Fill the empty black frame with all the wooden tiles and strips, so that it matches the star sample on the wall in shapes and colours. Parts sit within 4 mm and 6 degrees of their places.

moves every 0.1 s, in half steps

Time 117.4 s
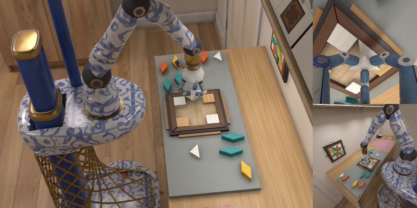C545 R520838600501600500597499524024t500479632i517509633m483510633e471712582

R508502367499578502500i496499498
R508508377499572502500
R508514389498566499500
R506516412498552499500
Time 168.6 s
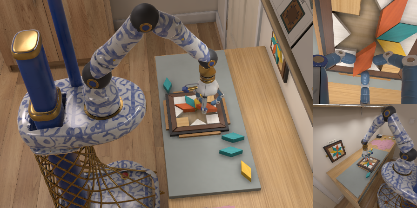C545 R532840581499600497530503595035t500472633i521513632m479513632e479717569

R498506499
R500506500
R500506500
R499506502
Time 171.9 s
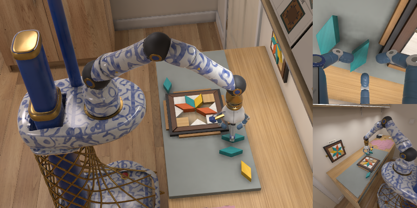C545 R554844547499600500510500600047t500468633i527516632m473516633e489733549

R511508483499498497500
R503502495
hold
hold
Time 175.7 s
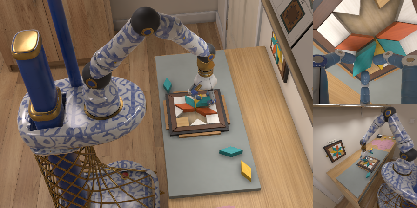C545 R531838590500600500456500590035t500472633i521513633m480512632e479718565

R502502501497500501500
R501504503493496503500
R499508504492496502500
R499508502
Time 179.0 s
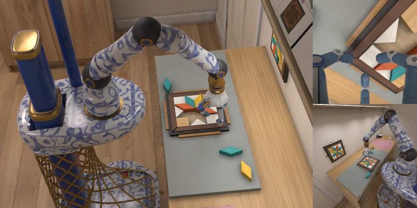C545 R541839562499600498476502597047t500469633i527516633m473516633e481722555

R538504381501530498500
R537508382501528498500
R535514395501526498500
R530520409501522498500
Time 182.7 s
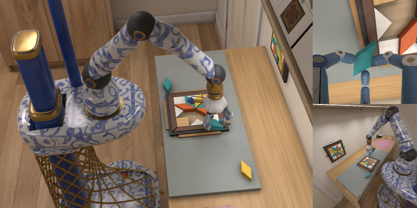C545 R537835554501600499561500580035t500472633i521513632m480513632e477718558

R448508595502566501500
R454514582502556501500
R467514560502540501500t500505497i499497499m501496498
R480510537500526500500
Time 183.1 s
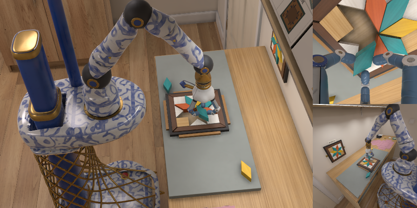C545 R528838572501600499588500547035t500472633i521513632m480513632e474714570

R492506516
hold
R500500500502500501500
hold
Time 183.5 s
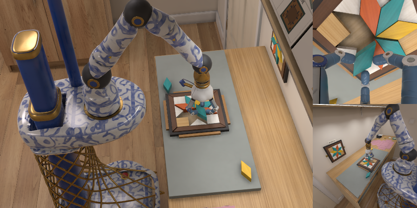C545 R527838573501600500590500544035t500472633i521513632m480513632e474714571

hold
hold
R499504502498498503500
R499506502497498505500
R502508501497498505500
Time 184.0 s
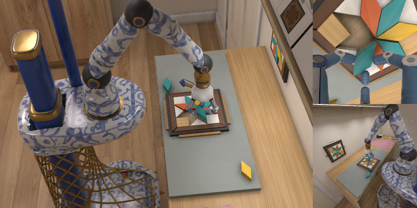C545 R527839574498600499589502545035t500472633i521513632m480513632e475714571

R501506498
R500506500
R499506502
R499506502
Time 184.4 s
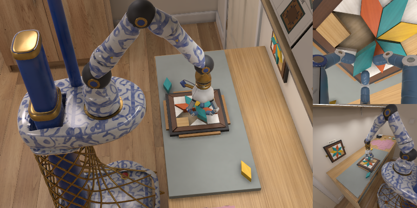C545 R527840574497600498589503545035t500472633i521513632m480513632e476715572

R499506502
R501506503
R501506503
R501508503
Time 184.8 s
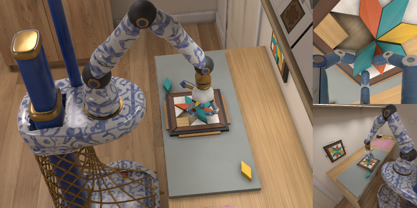C545 R527842574497600498589503545035t500472633i521513632m480513632e477716572

R500508500
R501508498
R499510497
R499510497
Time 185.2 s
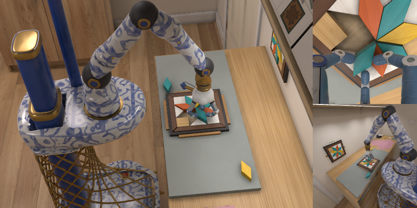C545 R527843574497600498589503545035t500472633i521513632m480513632e478717572

R501508498
R500504500
R500502500
hold
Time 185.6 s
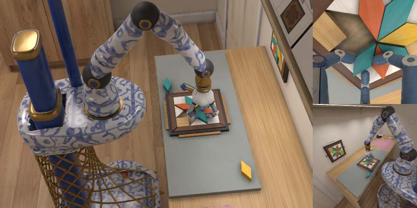C545 R527845574497600498589503546035t500472633i521513632m480512632e479718572

hold
Rt500503499i500498500m500498500
R499500502t500501500i500500501m501500500
R499498502t500499500i501501500m499501500
R500496500t500498500i502501500m498501500
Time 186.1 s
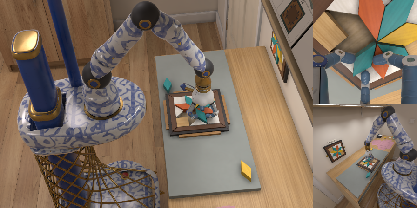C545 R527845574497600498589503546035t500472633i521513632m480513632e479718572

R500488500t500497500i503501500m497501500
R501480498t500496499i505502500m494503500
R505472489t500498499
R512470475500502500500m496502500
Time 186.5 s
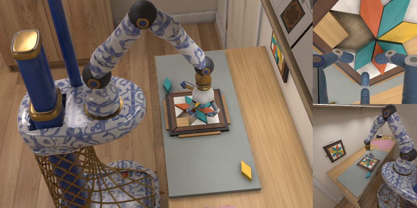C545 R527841573498600498589503546044t500468633i526515632m475515632e477716571

R527480450500504500500
R539492428500506500500
R549500407501508498500
R554500396501508498500
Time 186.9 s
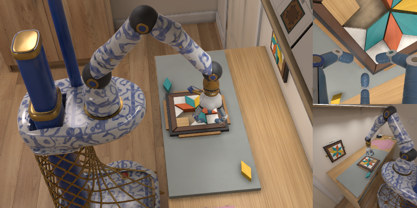C545 R535838559498600498591503542047t500468632i527515632m473516632e479718565

R557500388501508498500
R558500390499508497500
R558500390499508497500
R557502391499508497500
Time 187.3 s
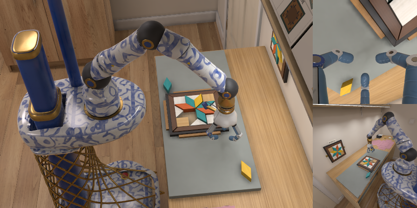C545 R547838536498600499593502537047t500468632i527515632m473516632e485727554

R558504390499508497500
R557508391499508497500
R552516402499508497500
R546524415499506497500
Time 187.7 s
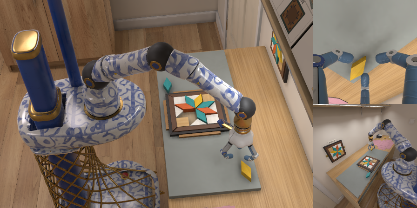C545 R558840514498600500595501531047t500468632i527515632m473516632e492741543

R533524440499504497500
R521520466498502496500
R510510485
R503504495498502499500
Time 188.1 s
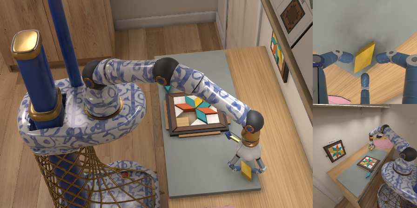C545 R563844505500600500596500530047t500468632i527515632m473516632e495751538

hold
hold
R500504500
R501510498
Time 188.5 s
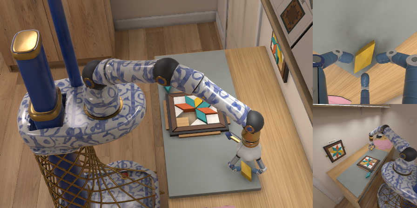C545 R563844505500600500596500529047t500468632i527515632m473516632e495752538

R501514498
R500512500
R498508499
hold
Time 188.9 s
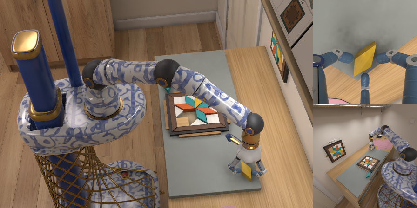C545 R563847504500600500596500529047t500468632i527515632m473516632e496753538

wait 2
Rt500502500i498499500m502498500
Rt500505500i496498500m504497500
hold
Ri496498500m504498500
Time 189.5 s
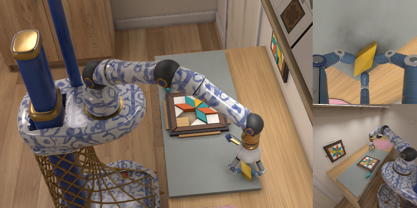C545 R563847504500600500596500529039t500472632i524514632m476514632e496753538

Rt500505500i496498500m504498500
Ri496498500m504498500
Rt500501500i499499500m501499500
Rt500502498i496497497m504497497
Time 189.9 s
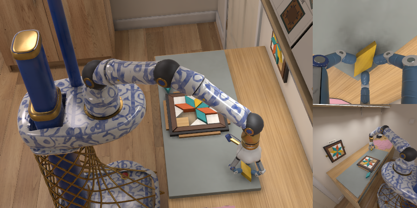C545 R563847504500600500596500529036t500473633i522514633m478514633e496753538

Rt500503498i496496497m504496497
R500492500t500504498i495496497m505496497
R498480503t500505498i496496498
R492464512500502500500
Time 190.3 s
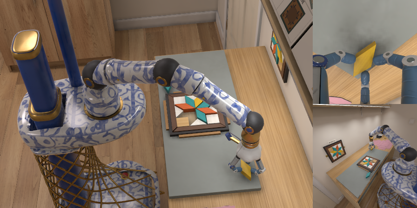C545 R562845505500600500596500529035t500472633i521513632m479513632e495752538

R483454525500506500500
R467452548500514500500
R452456571500520500500
R438466591500522500500e456410547
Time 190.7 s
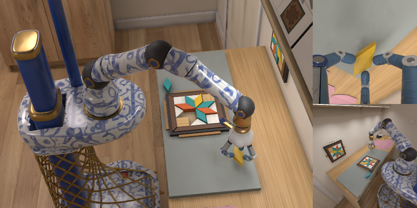C545 R555835516501600499598499518035t500472633i521513632m479513632e490737544

R431478605502526501500e452418552
R429490609502528501500i497496498m502496498
R428498606501528503500
R426500609501528503500
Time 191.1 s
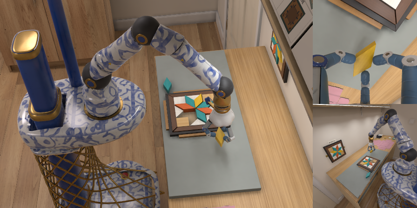C545 R540834538501600499600499498035t500472633i521513632m479513632e480721556

R427500610502528501500
R429500609503528502500
R428504606503528502500
R433512599501526503500
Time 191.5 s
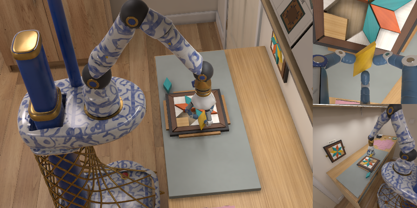C545 R525834561501600499597499478035t500472633i521513632m479513632e471712568

R443518584501522503500
R461520561502516501500i498495499m502496499
R475516536502510501500
R489508517
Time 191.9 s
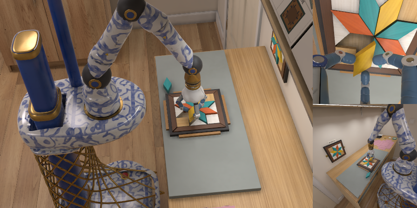C545 R518838572500600499595500468035t500472633i521513633m479513632e468710575

R497502505
hold
hold
R500502500502498501500
R500504500502498504500
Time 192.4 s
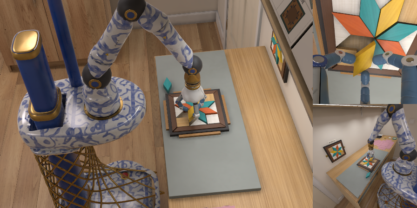C545 R518838573500600500595500468035t500472633i521513633m480513633e469711575

R500506500502498504500
R503506499
R501506498
R500506500
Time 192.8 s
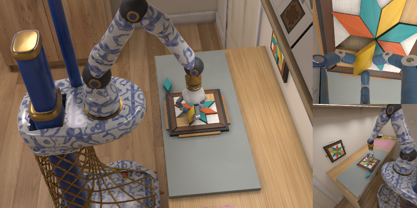C545 R518839573498600501595502469035t500472633i521513633m480513633e470712574

R500506500
R502506501
R502506501500502500500
R503506502
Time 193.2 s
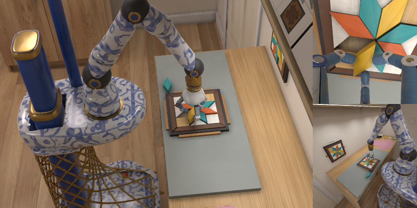C545 R518841573498600501595502469035t500472633i521513633m480513633e472712574

R502508501
R500508500
R498510499
R498510499
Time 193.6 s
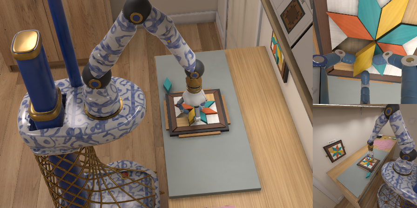C545 R518843573498600501595502468035t500472633i521513633m480513633e473713574

R500508500
R500508500
R498506499
hold
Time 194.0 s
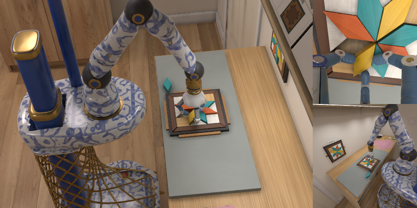C545 R518845573498600501595502468035t500472633i521513633m480513633e474714574

hold
R500500500
hold
Rt500503498i499498499m500498499
Rt500501500i499500500m501500500
R499498502t500499500i501501500m499501500
Rt500498500i502501500m498501500
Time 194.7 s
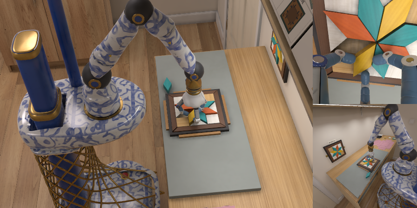C545 R518845573498600501595502468035t500472633i521513633m480513633e474714574

R500494500t500497500i503501500m497501500
R500486500t500496500i506503500m494503500
R497478508t500498499
R492474519500496500500
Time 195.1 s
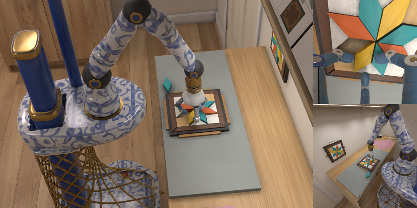C545 R518842573498600501595502468045t500468633i526515633m474515633e472713575

R479480541500490500500
R466490568500486500500m499500500
R453496594498482499500
R446498611499478497500
